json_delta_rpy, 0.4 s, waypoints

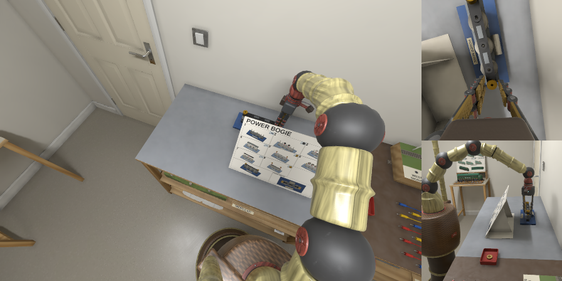R 681 341 114, 0 0 -100, 99 15 0, 33. Base. Camera 28 241 885, 36 33 -87, 68 -73 0

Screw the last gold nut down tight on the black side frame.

{"arm": {"position": {"x": -0.2, "y": -0.2, "z": 0.1}, "rotation": {"roll": 0.0, "pitch": 0.3, "yaw": 53.2}}}
